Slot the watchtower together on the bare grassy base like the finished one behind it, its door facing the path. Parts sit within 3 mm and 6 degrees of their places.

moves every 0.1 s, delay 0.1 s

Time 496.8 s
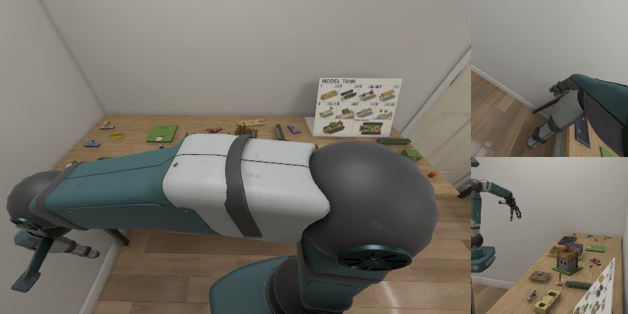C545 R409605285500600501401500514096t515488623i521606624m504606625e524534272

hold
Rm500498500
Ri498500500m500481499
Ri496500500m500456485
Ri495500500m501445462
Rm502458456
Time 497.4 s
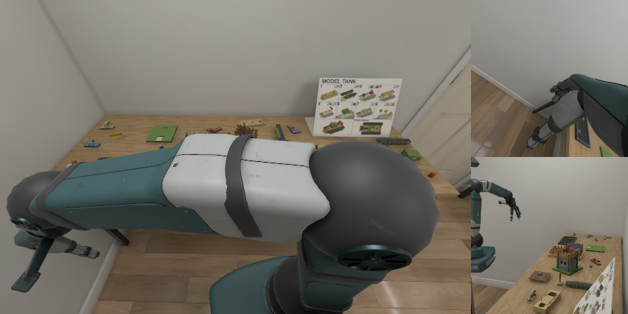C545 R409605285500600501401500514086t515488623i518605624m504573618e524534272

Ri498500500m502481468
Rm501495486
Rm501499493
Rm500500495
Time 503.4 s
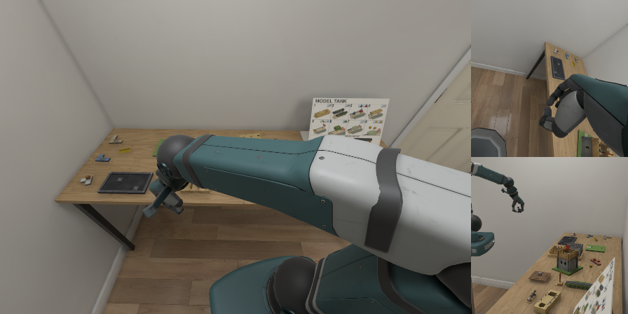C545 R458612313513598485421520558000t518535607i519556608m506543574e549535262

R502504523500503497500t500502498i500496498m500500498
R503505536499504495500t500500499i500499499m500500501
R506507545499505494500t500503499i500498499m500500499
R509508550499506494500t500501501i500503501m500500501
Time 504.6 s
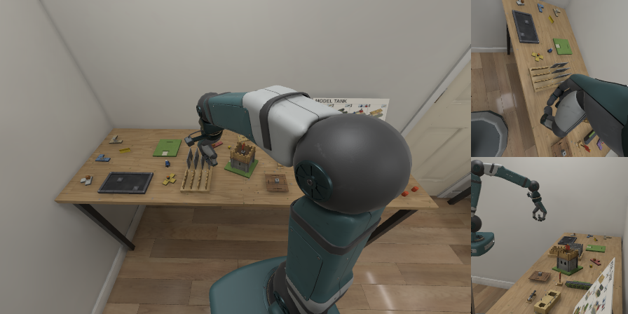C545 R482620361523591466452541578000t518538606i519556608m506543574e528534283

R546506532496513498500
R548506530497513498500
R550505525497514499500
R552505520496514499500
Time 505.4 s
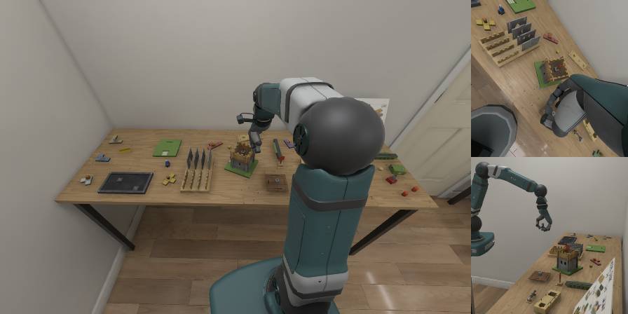C545 R523625379508586449489552585000t518538606i519556608m506543574e532537297

R554503499497513500500
R554503498497512500500
R554503497497512500500
R554504497497513500500
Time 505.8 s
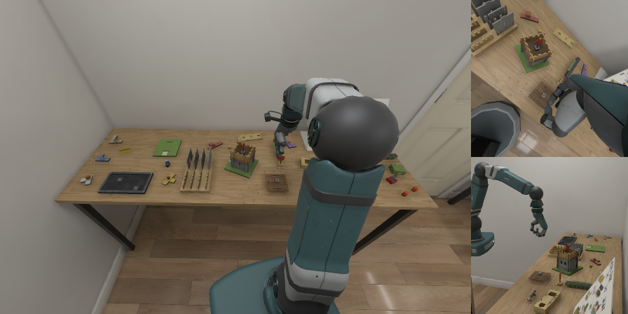C545 R546626379497583444505556583000t518538606i519556608m506543574e538538300

R552503497497512501500
R548503497497511501500
R538502498498509501500
R526502498499506500500
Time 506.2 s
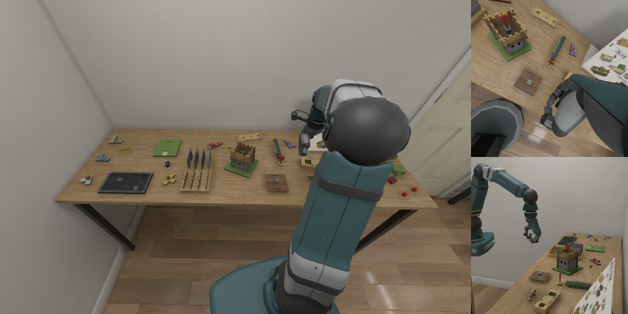C545 R567628377486580442519560578000t518538606i519556608m506543574e545540304

R514501499500504500500
hold
hold
hold
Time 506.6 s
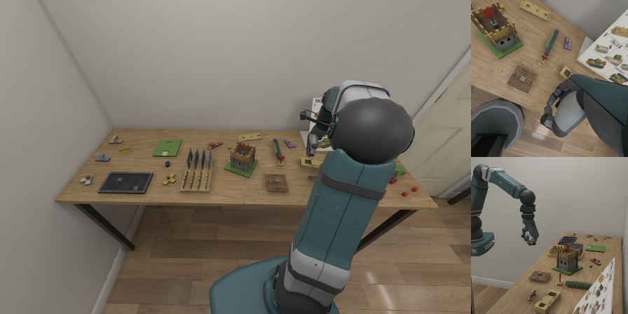C545 R572628377483580442523560576000t518538606i519556608m506543574e548541305

hold
B500500501
B500500506
B500500516
B500500528
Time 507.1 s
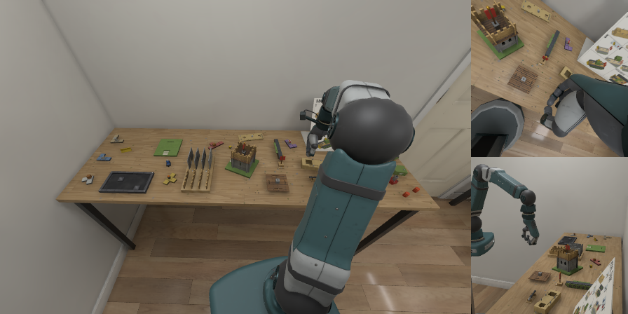C545 R572628377483580442523560577000t518538606i519556608m506543574e548541305

B500500538
B500500547
R499500500500499500500 B500500555
B500500562
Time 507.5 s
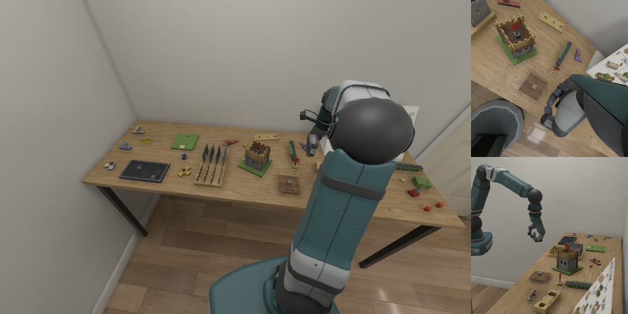C545 R572628377483580442522560577000t518538606i519556608m506543574e549541305

B500500567
B500500572
B500500576
R499500500 B500500578
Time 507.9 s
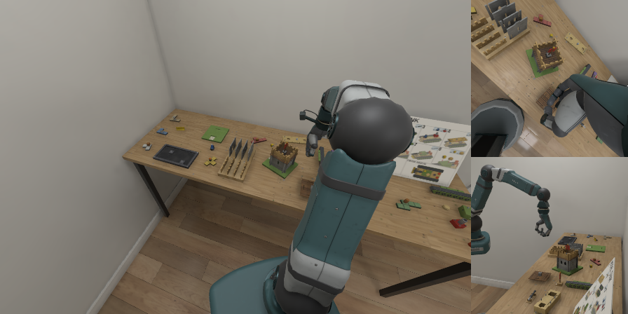C545 R572628377483580442522560577000t518538606i519556608m506543574e549541305

B500500578
B500500577
B500500574
B500500569
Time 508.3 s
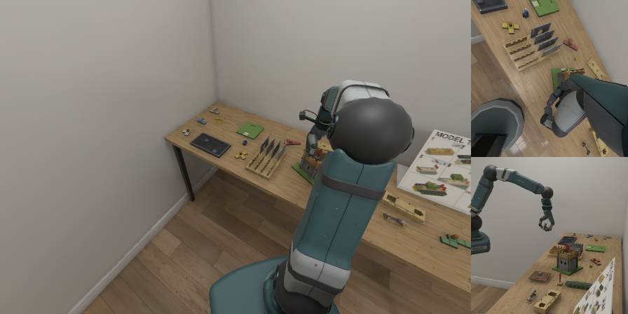C545 R572628377483580442522560577000t518538606i519556608m506543574e549541305

B500500563
R501500500 B500500557
B500500549
B500500539
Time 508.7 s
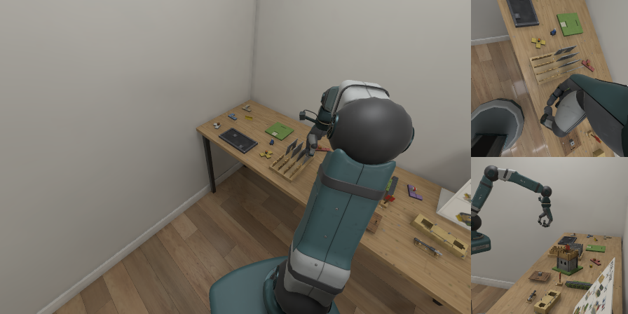C545 R572628377483580442522560577000t518538606i519556608m506543574e549541305

B500500529
R501500500 B500500519
B500500509
R501500500500501500500 B504500502
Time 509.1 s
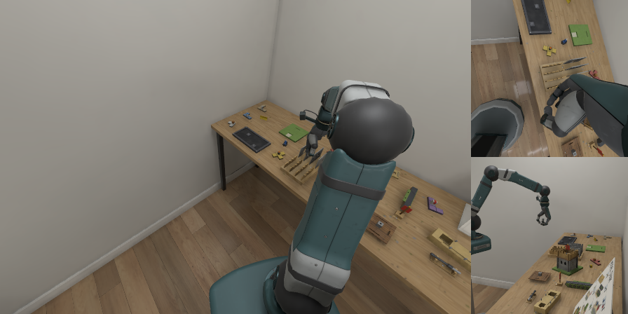C545 R572628377483580442522560577000t518538606i519556608m506543574e548541305

B511500499
R500500501 B520500499
B529500499
B537500499
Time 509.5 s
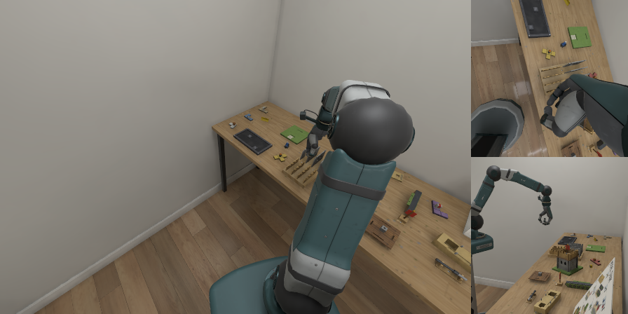C545 R572628377483580442523560577000t518538606i519556608m506543574e548541304

B545500500
B551500500
B557500500
B562500499
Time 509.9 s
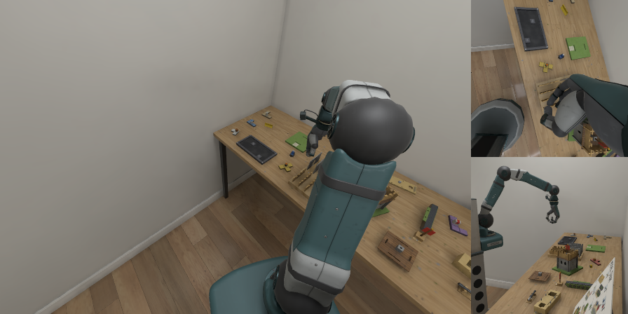C545 R572628377483580442523560577000t518538606i519556608m506543574e549541302

B565500499
B567500499
B568500500
B568500500
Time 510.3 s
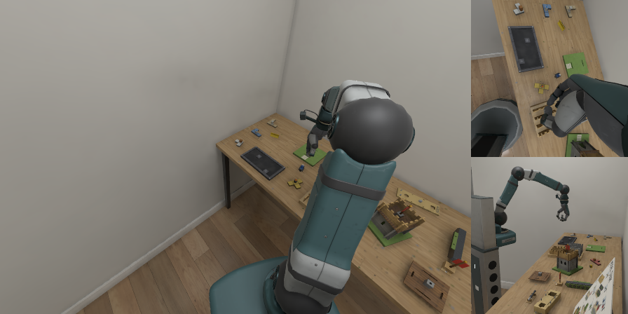C545 R572628377483580442523560577000t518538606i519556608m506543574e549541301

B567500500
B564500499
B560500499
B555500500
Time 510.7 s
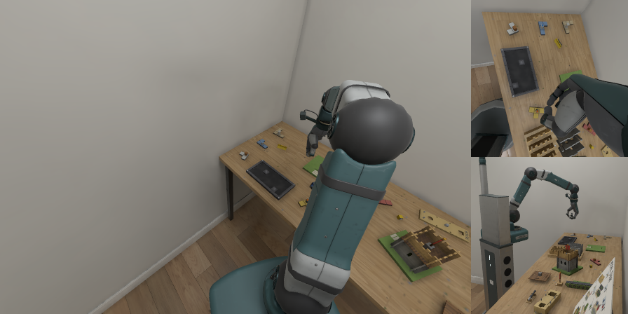C545 R572628377483580442523560577000t518538606i519556608m506543574e549541302

B548500500
B541500500
B533500499
B525500500
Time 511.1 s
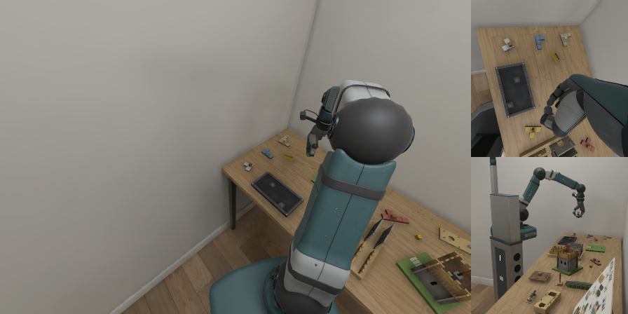C545 R572628377483580442523560577000t518538606i519556608m506543574e548541303

B517500500
hold
B501500495
B499500486
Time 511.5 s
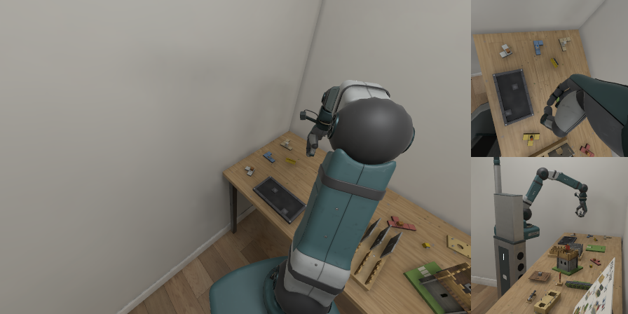C545 R572628377483580442523560576000t518538606i519556608m506543574e548541305

B500500475
R501501501 B500500464
B500500453
B500500444
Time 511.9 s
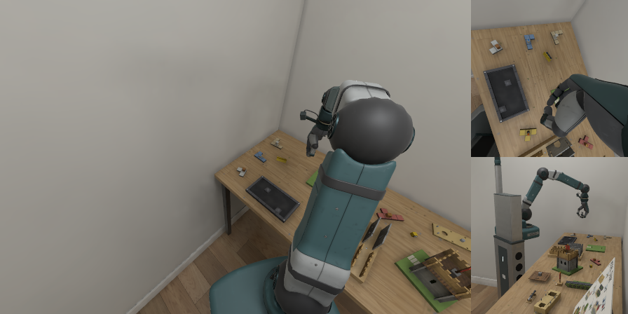C545 R572628377483580442523560577000t518538606i519556608m506543574e547541305

B500500437
R501500500 B500500431
B500500427
B500500424
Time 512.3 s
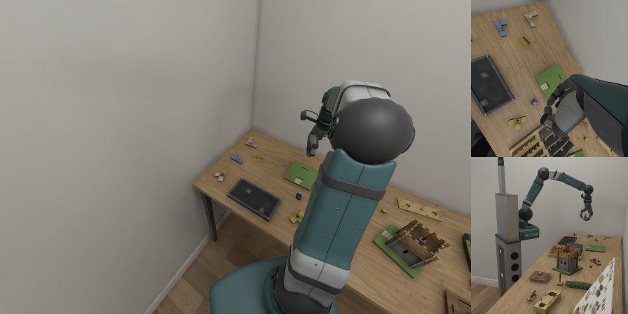C545 R573628377483580442523560577000t518538606i519556608m506543574e547541305

B500500423
B500500424
B500500426
B500500430
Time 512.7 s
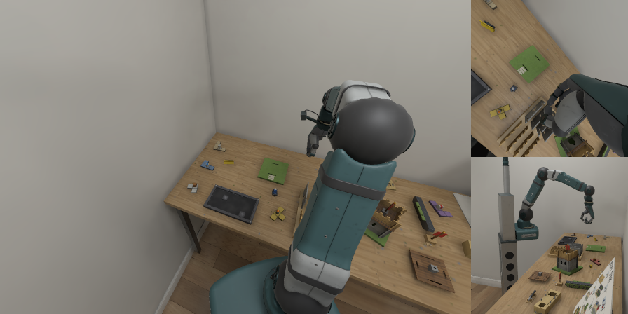C545 R573628377483580442523560577000t518538606i519556608m506543574e547541305

B500500436
B500500444
B500500453
R499499500 B500500462
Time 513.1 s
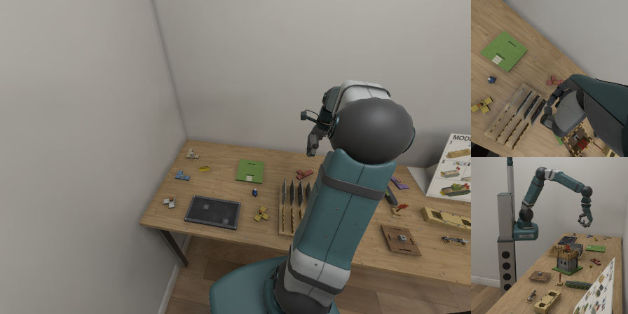C545 R573628377483580442523560577000t518538606i519556608m506543574e547541305

B500500473
R499500500 B500500484
hold
R499500500
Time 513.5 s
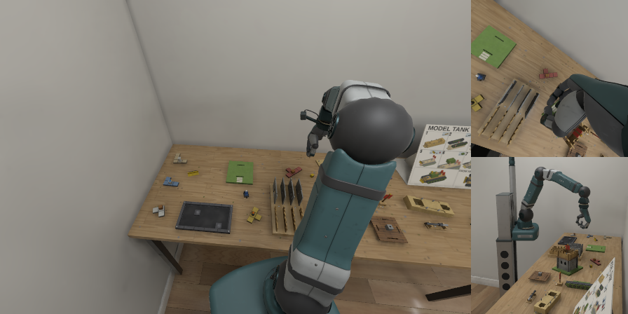C545 R572628377483580442523560577000t518538606i519556608m506543574e548541305

hold
hold
hold
R499506500
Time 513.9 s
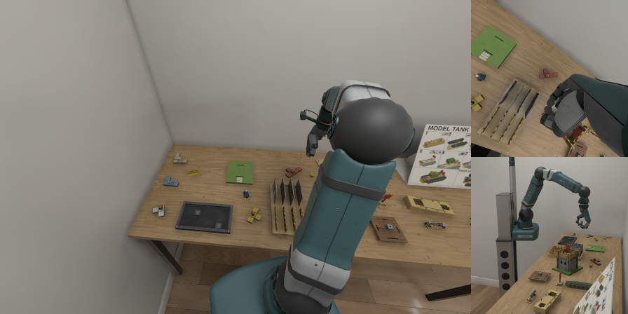C545 R572628377483580442523560577000t518538606i519556608m506543574e548541305

R498514500
R497524499
R496533499500499500500
R495538499
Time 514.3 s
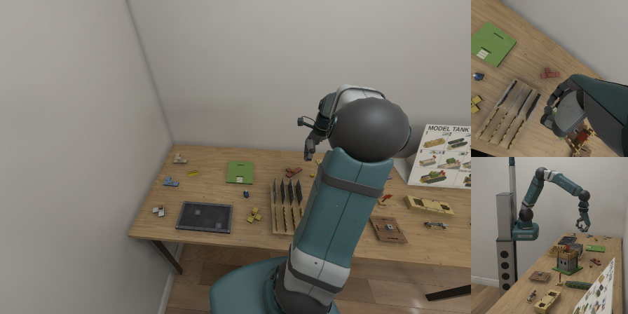C545 R571636377483580442522560577000t518538606i519556608m506543574e548542307

R494539499
R494538499500499500500
R495535499
R497527499
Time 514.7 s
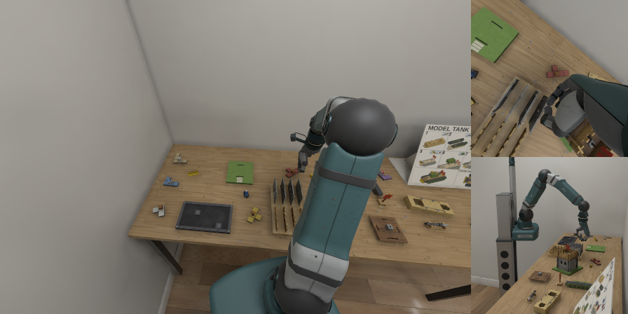C545 R569653376484579441521561577000t518538606i519556608m506543574e550545313

R498517499
R499508500
hold
R500500500
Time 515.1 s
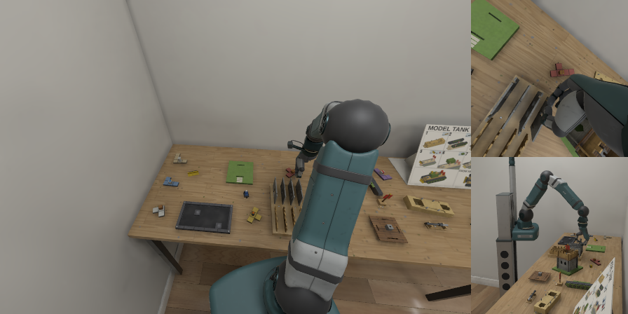C545 R568659376484580442521561577000t518538606i519556608m506543574e550548316

hold
Rt508499500i501495501
Ri501494501
Rt508499500i501494501
Rt508499500i501494501
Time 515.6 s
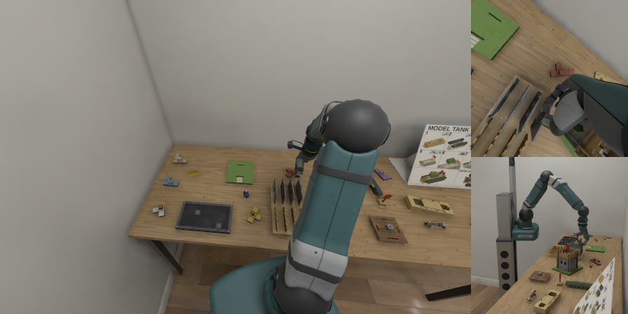C545 R568659376484580442521560577000t525537606i520552609m506543574e550548316

Rt507500500i500494500
Rt507500499i500493500
Rt507500499i500493500
Rt507500499i500493499
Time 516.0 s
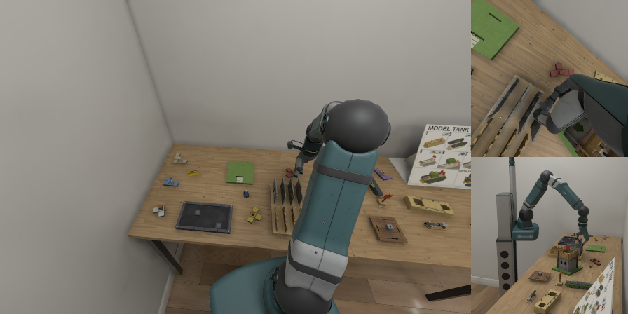C545 R568659376484580442521560577000t533536606i520544609m506543574e550548316

Rt506500499i499492496
Rt506500499i499493496
Rt506500498
Rt506500498i500498498
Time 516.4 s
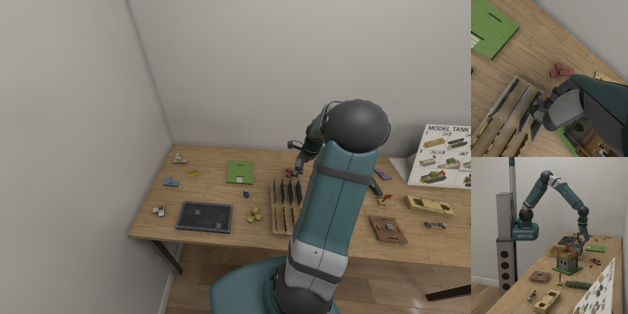C545 R568659376484580442521560577000t541536605i520535606m506543574e550548316

Rt506500498i500499499
R500501500t503500499
R499508500t503500499
R498515500
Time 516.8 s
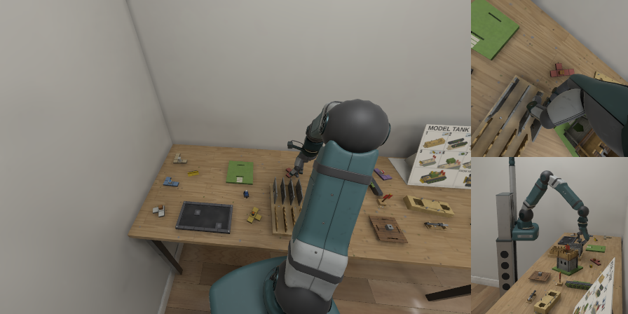C545 R568660376484580442521560577000t547536603i519534605m506543574e550548316

R498521500
R498524500
R498521500
R499516500501499500500
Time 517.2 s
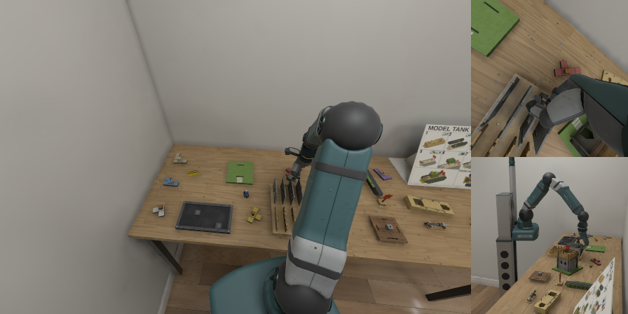C545 R567669376484579441521561577000t549536602i519534605m506543574e551551320

R499509500
R500503500500500500500
R500500500
hold
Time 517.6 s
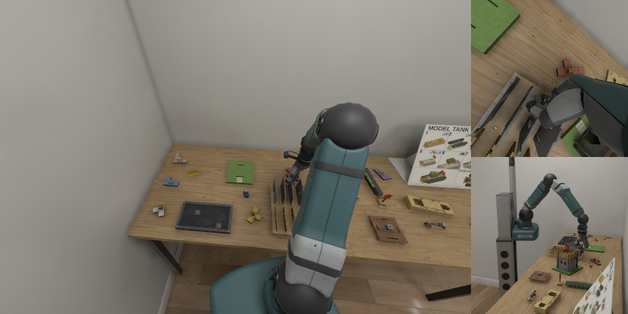C545 R567673376484580442521560577000t549536602i519534605m506543574e552553322

hold
Rt494500502
hold
Rt494500502
Rt494500501
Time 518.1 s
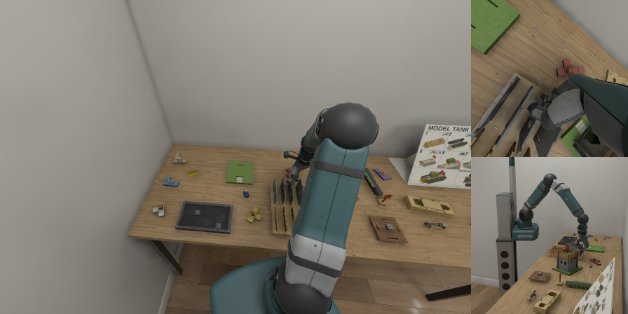C545 R567673376484580442521560577000t544536604i519534605m506543574e552553322

Rt494500501
Rt494500501
Rt494500501
Rt494500501
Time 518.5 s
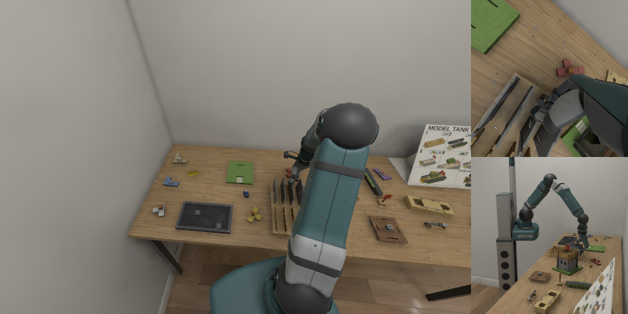C545 R567673376484580442521560577000t537536605i519534605m506543574e552553322

Rt494500501
Rt494500501
Rt494500501i501501501
hold
R500499500
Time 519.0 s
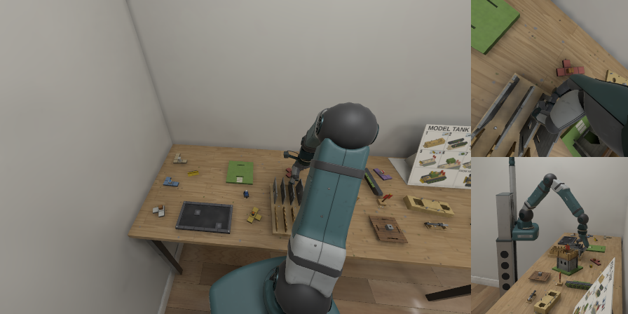C545 R567672376484580442521560577000t534536606i520534605m506543574e552553322

R500495500
R500490500
R500481500
R499472500
